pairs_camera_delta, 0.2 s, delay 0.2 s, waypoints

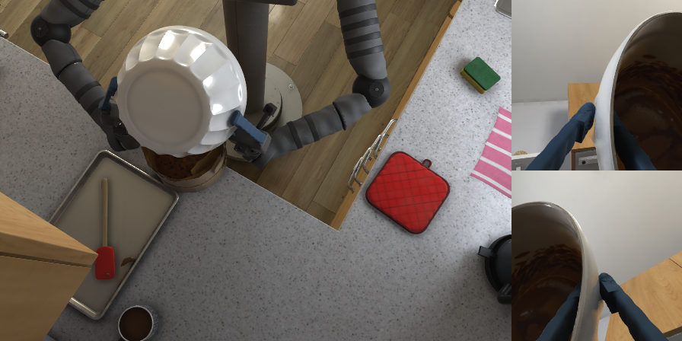R -298 -185 971, 23 -36 -91, -97 -14 -19, 5. L -52 -115 954, -25 -25 -94, -88 -34 33, 6. Camera 2120, 0 -26 -97

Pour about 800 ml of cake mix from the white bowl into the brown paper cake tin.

R: position x=+0 y=+4 z=-10 rotation rx=+1.7 ry=-0.4 rz=-0.3 grip=-5 | L: position x=-5 y=+0 z=-10 rotation rx=+2.8 ry=+1.0 rz=+1.3 grip=-6
